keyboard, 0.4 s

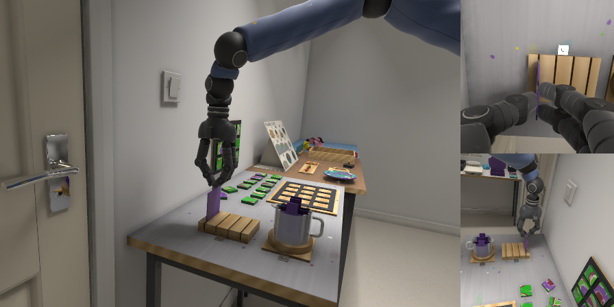R -30 217 751, 1 100 0, 91 0 -40, 0, tips 0 -10 177, 15 10 179, -15 10 178. Camera 359, 1 18 98, 100 -6 0

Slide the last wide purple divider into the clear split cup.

> d2 r85 s1 e1
